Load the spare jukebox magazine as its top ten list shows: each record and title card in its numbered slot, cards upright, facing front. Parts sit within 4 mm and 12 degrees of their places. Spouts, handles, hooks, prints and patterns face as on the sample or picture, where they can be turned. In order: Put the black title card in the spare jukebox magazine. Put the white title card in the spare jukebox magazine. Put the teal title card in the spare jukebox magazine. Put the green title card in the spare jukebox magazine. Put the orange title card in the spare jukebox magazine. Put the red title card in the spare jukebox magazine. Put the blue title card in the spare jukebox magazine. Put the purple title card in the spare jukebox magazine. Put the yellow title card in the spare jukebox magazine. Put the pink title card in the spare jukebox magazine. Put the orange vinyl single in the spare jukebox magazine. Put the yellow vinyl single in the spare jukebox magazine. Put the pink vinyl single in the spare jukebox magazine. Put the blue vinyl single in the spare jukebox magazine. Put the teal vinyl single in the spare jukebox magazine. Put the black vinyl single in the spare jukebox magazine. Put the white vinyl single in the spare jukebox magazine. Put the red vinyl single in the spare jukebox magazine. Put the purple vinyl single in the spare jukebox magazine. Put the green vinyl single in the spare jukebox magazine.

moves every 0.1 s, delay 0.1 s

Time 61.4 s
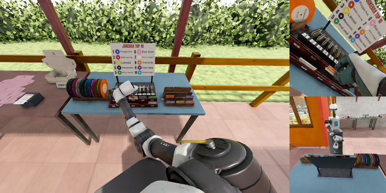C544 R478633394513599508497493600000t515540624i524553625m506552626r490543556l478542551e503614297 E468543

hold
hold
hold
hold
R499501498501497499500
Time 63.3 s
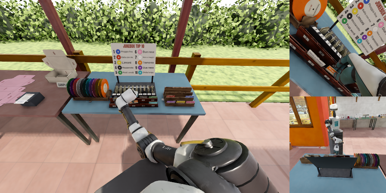C544 R478646393514598512487490599000t515540624i524553625m506552626r490543556l478542551e508618293 E468543

R500503500
R500504500
R498504499500500501500
R498504499500500503500
R500505499500500508500
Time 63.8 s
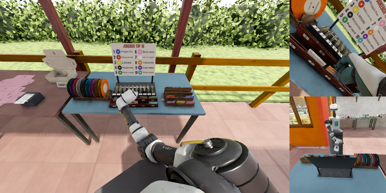C544 R478648394514598512488490599000t515540624i524553625m506552626r490543556l478542551e508618293 E468543

R504506499500500511500
R504504499500500509500
hold
hold
hold
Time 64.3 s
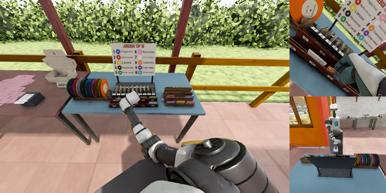C544 R479651394502599511489489599000t515540624i524553625m506552626r490543556l478542551e512620292 E468543

hold
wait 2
Ri498495498
R500499499
hold
R501499499
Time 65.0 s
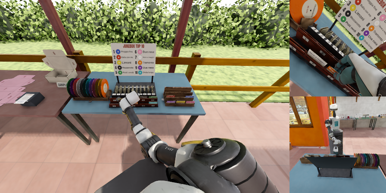C544 R479651394502599511489489599000t515540624i523553625m506552625r490543556l478542551e512620292 E468543

hold
hold
hold
R500500498t500507498i500497499m500495498
Rt500502499i500499499m500498499
Rt500499500i500501500m500501500
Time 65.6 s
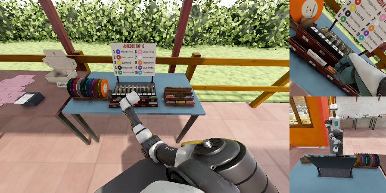C544 R479651394502599511489489599000t515540624i523553625m507552626r490543556l478542551e513620292 E468543

R499500499t500497500i500503500m500503500
Rt500495500i500505500m500505500
Rt500494500i500506500m500509500r500498503l501499504
Rt500497501m500506500r500497504l500499503
Rr500499505l501498505
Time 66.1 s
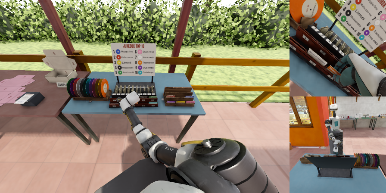C544 R479651394502599511489489599011t515533624i523559625m506559625r490542558l478541553e512620292 E468543

Rr500499503l500499503
Rl500500503
R499497499r500500502l500500503
Rr500500502l501500502
Rr500500502
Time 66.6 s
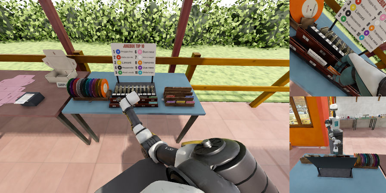C544 R479651394502599511489489599012t515533625i523561625m507561626r490540563l478540558e512620292 E468543

R500498498r500500502l501500501
Rr500500502
R500494498r500500502
R500486499
R500478499
R500473499
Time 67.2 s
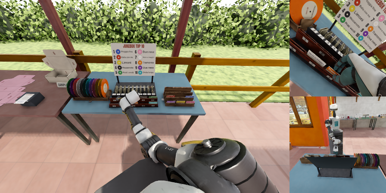C544 R479648394502599511489489599012t515533625i523561625m507561626r490540566l479540559e512620292 E468543

R504472500
R511473501
R526480504500501500500
R542489507499502501500
R553496509499502501500
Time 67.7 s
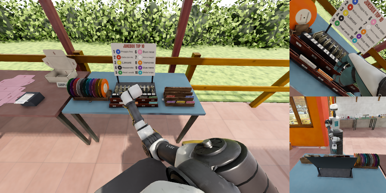C544 R485637395502599511490489599012t515533625i523561625m507561626r490540566l479540559e514619295 E468543

R558498510499502500500
R558498509499503500500
R557498509
R556498509500502501500
R557498510500502501500
